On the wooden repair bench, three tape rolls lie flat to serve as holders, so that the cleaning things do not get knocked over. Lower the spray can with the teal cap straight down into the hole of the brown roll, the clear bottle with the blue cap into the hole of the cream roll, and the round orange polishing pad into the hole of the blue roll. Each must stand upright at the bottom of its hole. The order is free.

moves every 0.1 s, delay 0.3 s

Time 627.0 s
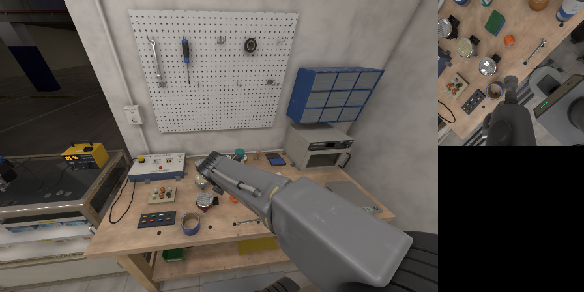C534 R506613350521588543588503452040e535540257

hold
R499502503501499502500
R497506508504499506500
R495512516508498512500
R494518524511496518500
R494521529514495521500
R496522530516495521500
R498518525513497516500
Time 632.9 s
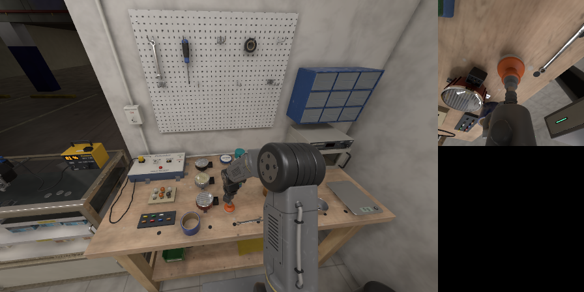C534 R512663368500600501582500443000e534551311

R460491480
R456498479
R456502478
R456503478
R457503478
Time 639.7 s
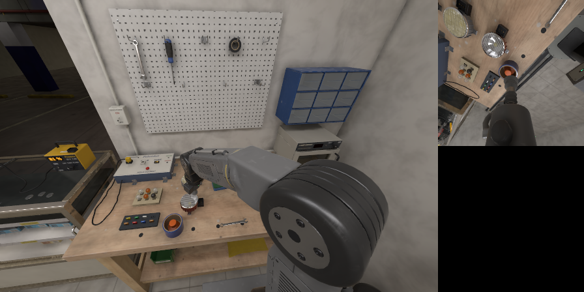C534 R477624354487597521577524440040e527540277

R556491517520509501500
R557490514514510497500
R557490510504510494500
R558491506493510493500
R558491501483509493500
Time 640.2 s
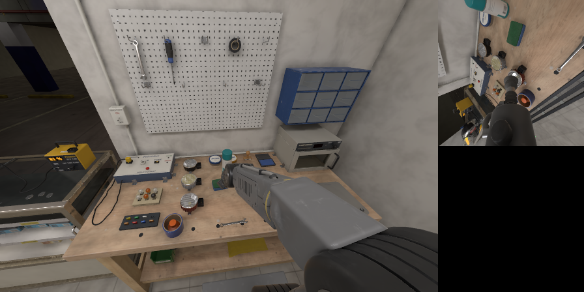C534 R507618365483575564563558448040e531540259

R559491496476509494500
R559493492473509497500
R557498490472508499500
R551506490472507502500
R543513492474507504500
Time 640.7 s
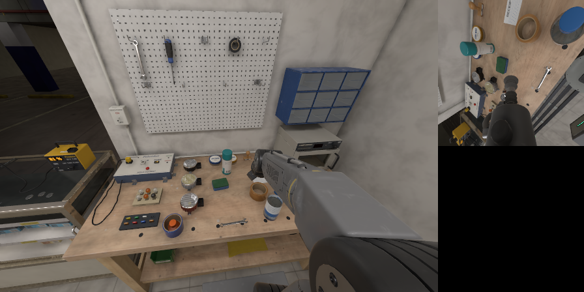C534 R536613367501583555559544432040e531539260

R526516495480506505500
R510514498487504504500
R503508499493502501500
hold
hold
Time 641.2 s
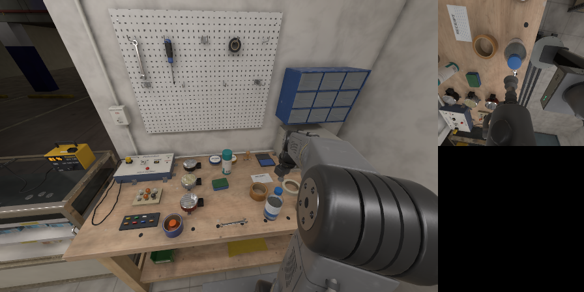C534 R564617362501600506546505411040e536540280

hold
hold
R500504500500500500460
R500508500
R500514500
R500518500
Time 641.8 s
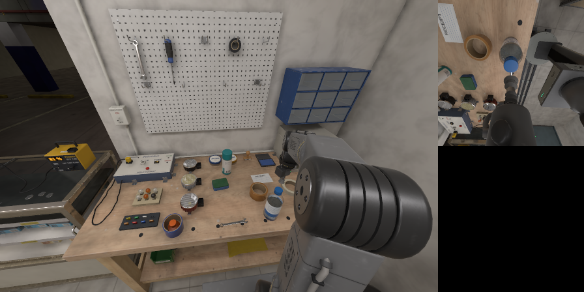C534 R565619362500600500545500410040e537541284

R500518500
R500515500
R500511499
R500509500
R500507500
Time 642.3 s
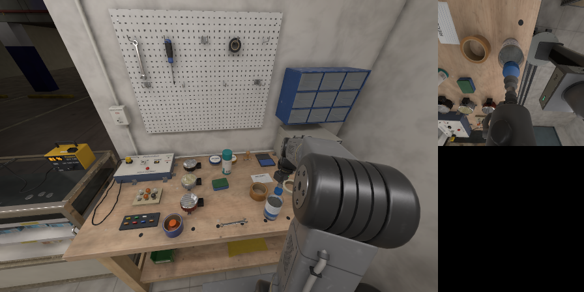C534 R565627362500600500545499410000e538542287

R500505500
hold
R500501500
hold
hold
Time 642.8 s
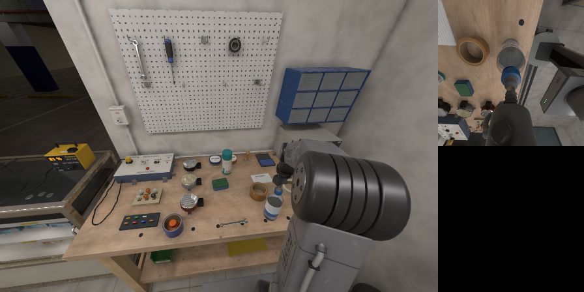C534 R565631362500600500545500410000e539542289

R500495500
R500487500
R501474501500501500500
R503463503500502500500
R511460511
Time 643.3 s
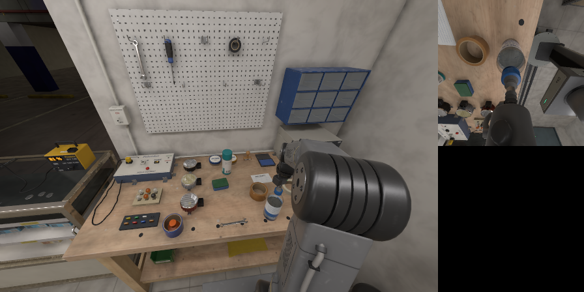C534 R565631361500600500545500410000e539542288

R520465519500502500500
R529477528
R535488535501501500500
R539495538501502500500
R540498538e525522540
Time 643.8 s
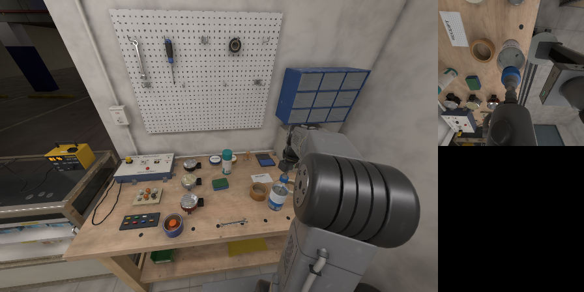C534 R570613366500600499542499409000e539542288

R539499537500502499500
R539500537
R539503538501501500500
R537507536501502500500
R529515528
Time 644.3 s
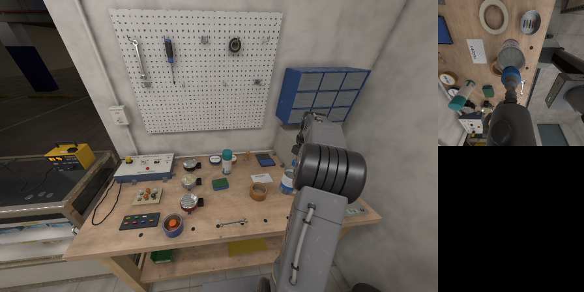C534 R591610386500600499539499408000e551553310

R520521519501501499500
R510519510501501499500
R504513504501501500500
R500506501
hold
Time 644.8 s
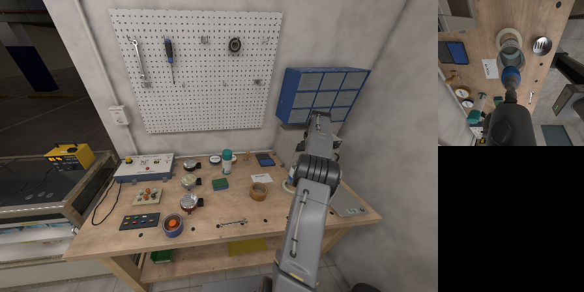C534 R608617403500600499537499407000e565575328

hold
hold
hold
hold
R501499499
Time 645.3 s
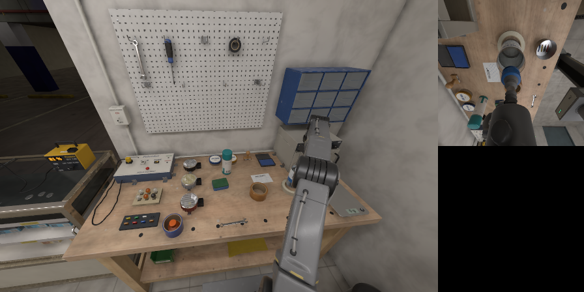C534 R609621404500600500536500407000e565577329

R501502499
R501504499
R501504499
R501504499
R500504500
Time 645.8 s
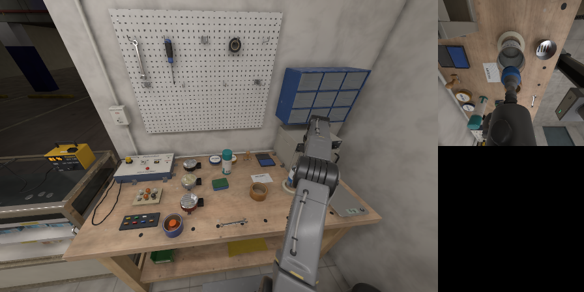C534 R610622404500600500536500407000e565577329

R500504500
R500504499
R500504499
R500503500
R500504500
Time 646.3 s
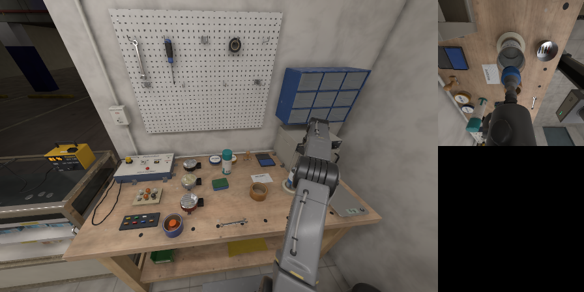C534 R610625404500600500536500407000e565577329

R500504500
R500504500
R500504500
R500504499
R500504499
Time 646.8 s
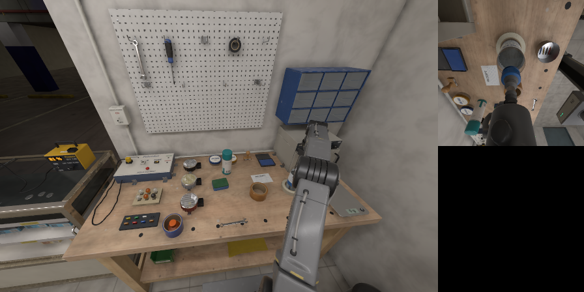C534 R610628404500600500536500407000e565577329

R500505500500500500530
hold
hold
hold
hold
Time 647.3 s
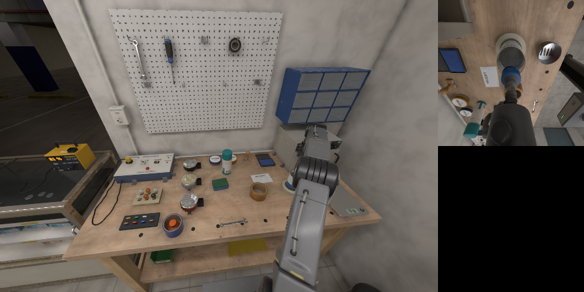C534 R610631404500600500536500407000e565577329

hold
hold
hold
R500499500
R500493500e498493501
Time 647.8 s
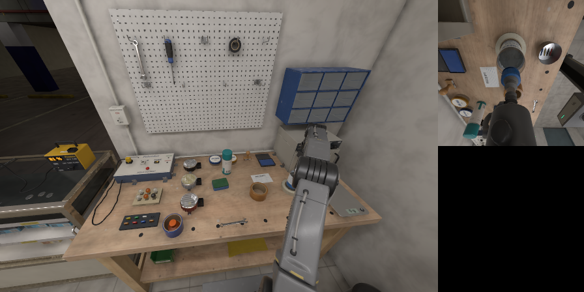C534 R610631404500600500536500407040e566577329

R500485500e498484501
R500478500e500479500
R500477500e500479499
R500478500e500479500
R500483500e500479500
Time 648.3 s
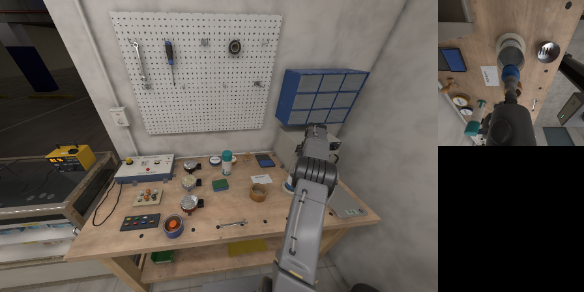C534 R610631404500600500536500407040e565576329

R500491500e500487500
hold
hold
hold
hold
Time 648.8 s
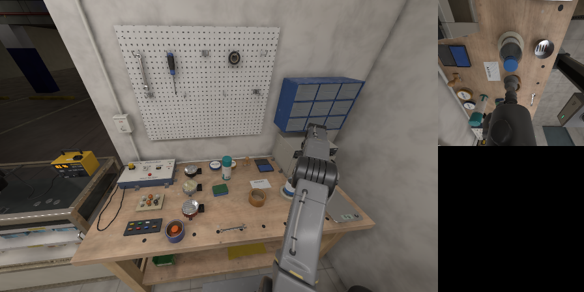C534 R610632404500600500536500407040e565577329

R494500503504500497500
R486500505509500495500
R474498509515500493500
R464498513521500491500
R456499516524500491500
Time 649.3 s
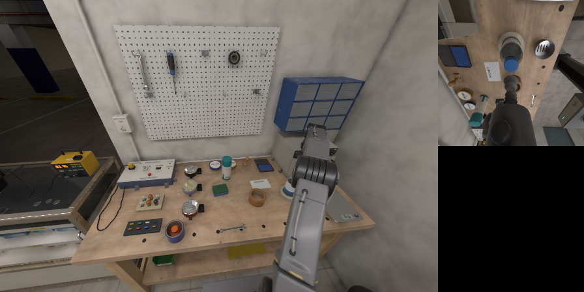C534 R609632404502600502536502407040e563575328

R452498517526500493500
R452498518527499495500
R451499517527499496500
R451499518526498498500
R451498518525497500500
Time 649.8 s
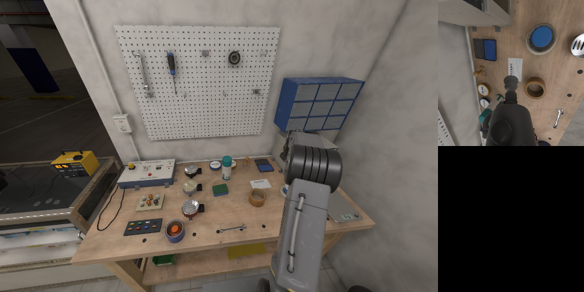C534 R589631412516590540538532413040e549557316

R452498518519497503500
R452499518511497506500
R451499519501497508500
R451499518491497508500
R450500518483497508500
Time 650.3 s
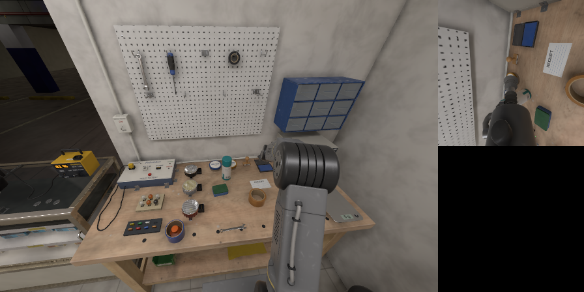C534 R561630422515563577542566438040e540552312

R451500518477497507500e474519524
R451503518474498505500
R452506517474498504500
R460511513476499502500
R469515511478500500500
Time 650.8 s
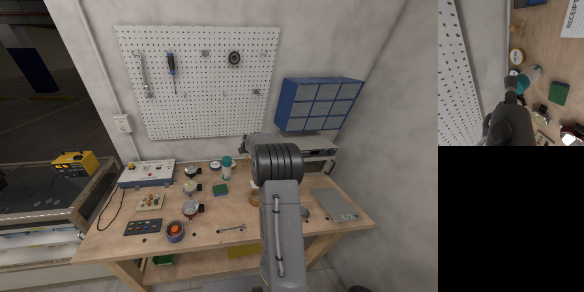C534 R534630432501578562536558427040e529559321

R478515508482500499500
R488515504486500499500
R496510500491499499500
R499504500496499500500
hold
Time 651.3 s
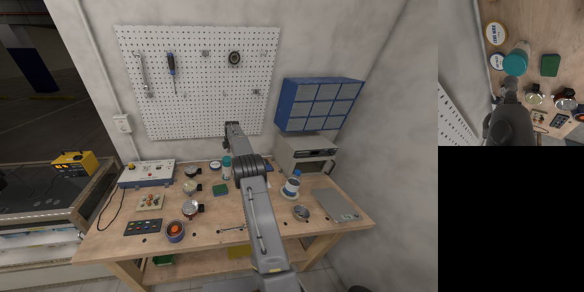C534 R514637439498597524535523409040e521584341

R500500500
hold
hold
R500505501500500500460
R500512502
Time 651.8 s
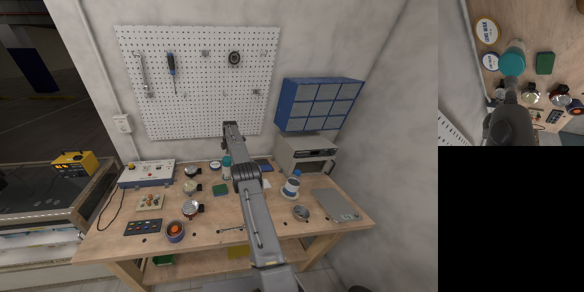C534 R513639440498599515536515408040e522595345

R500518503
R500520503
R500518502
R500514502
R500509502
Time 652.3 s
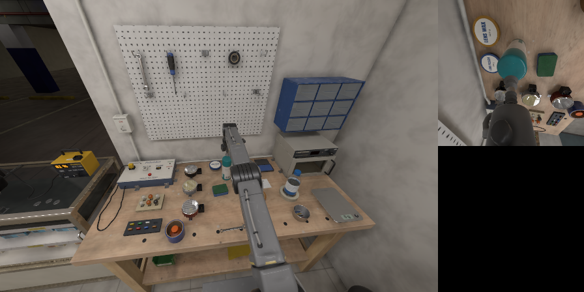C534 R513644440498599515536515408040e522597346

R500507501
hold
hold
R501501501
hold
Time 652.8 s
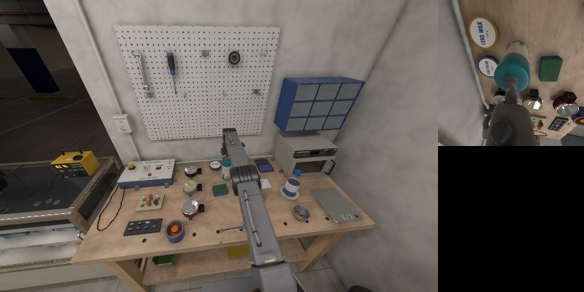C534 R513651441498599515536515408000e522600347

hold
R500495500
R500487498
R501474495500500500500
R504463491499500500500
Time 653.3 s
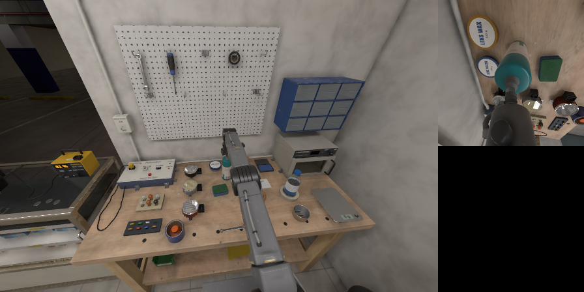C534 R513651441498599515536514408000e522600347

R511461484
R519465477499500500500
R527475470498500499500
R532486467
R534493465498500500500e508462472
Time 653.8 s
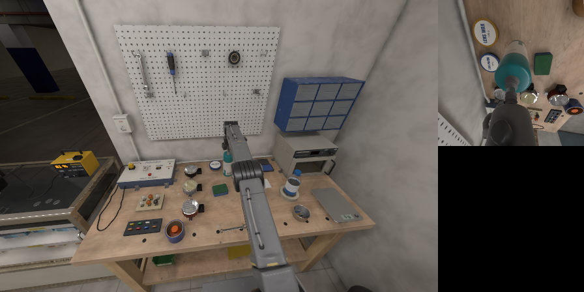C534 R515638437498599514536514408000e523588343

R535496465498500500500
R534499466
R535499466499500500500
R535499466
R534500467
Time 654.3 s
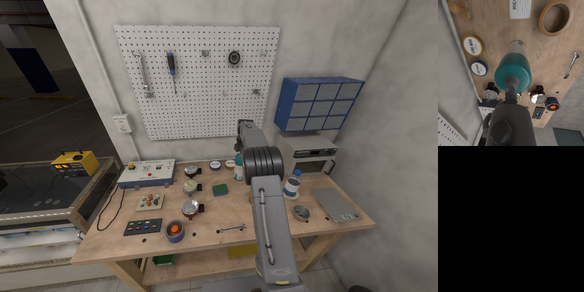C534 R532630419499599511536511407000e527565328

R531502469
R528505473
R519507482
R509507491
R503504496
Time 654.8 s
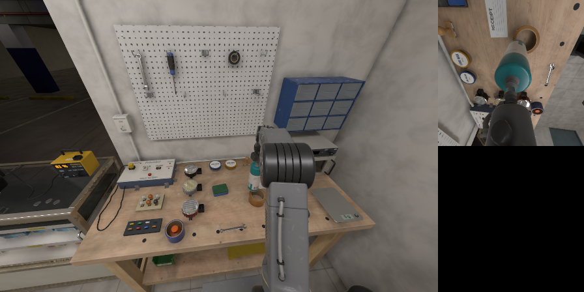C534 R550631402499599510536510407000e534554314

R501501499
hold
hold
hold
R499502500
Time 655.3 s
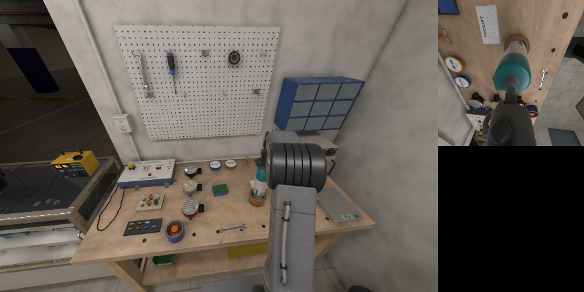C534 R557634395499599510536510407000e536552312

R498506500
R498511500
R498516500
R499519499
R500519499
R500517500
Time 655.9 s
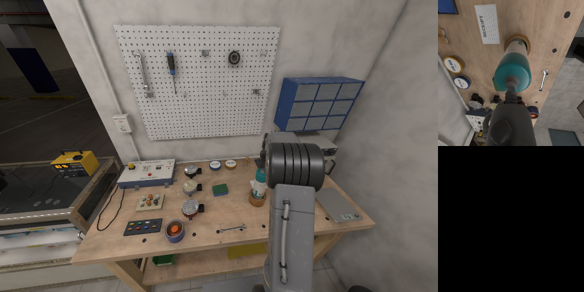C534 R556637395499599510536510407000e536553313

R500516500
R501513499
R501509499
R500506500
R500505500500501500530
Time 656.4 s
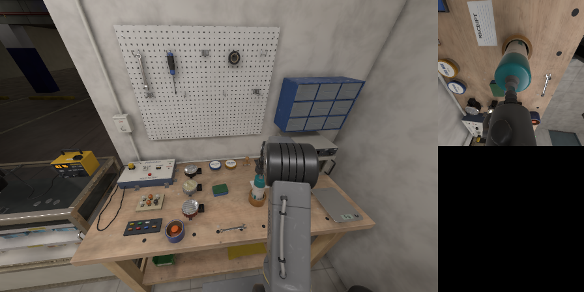C534 R556648395499599510536510407000e536555317

hold
hold
hold
hold
hold
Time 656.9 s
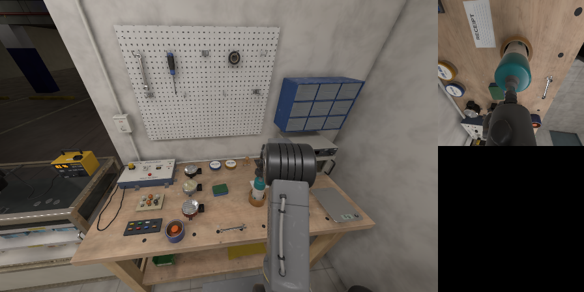C534 R556651395499599510535510407000e537556318

hold
hold
R500494500
R500487499
R499481497503500499500
R499478495506500498500
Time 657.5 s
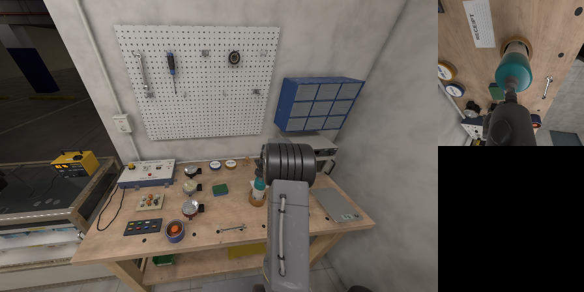C534 R556651395499599510535510407040e537556318

R499477493513500497500
R499477492521500495500
R498478489525500494500
R497479488526500494500
R497480487526500495500
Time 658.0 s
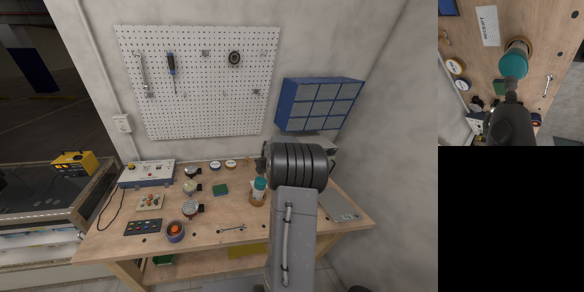C534 R556643393501598517535516408040e536550309

R498481486525501495500
R499484487519501496500
R498489491512500497500
R499494495506500498500
hold
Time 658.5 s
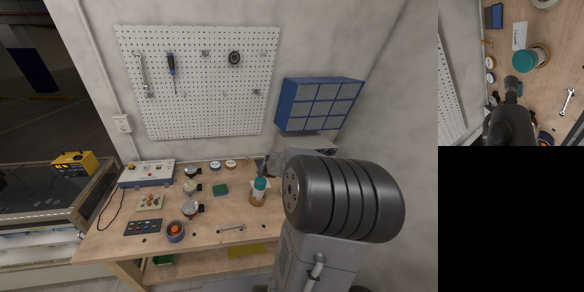C534 R554630386512576564539556427040e534541285

hold
hold
hold
hold
hold
